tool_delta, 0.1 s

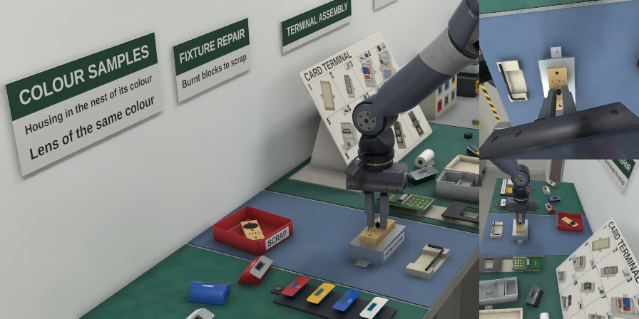R 223 726 1430, 1 100 -1, -93 1 38, 14. Base. Camera 792, -3 37 93, 100 7 0

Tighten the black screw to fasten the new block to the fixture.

R500500500500500449500 B500500500
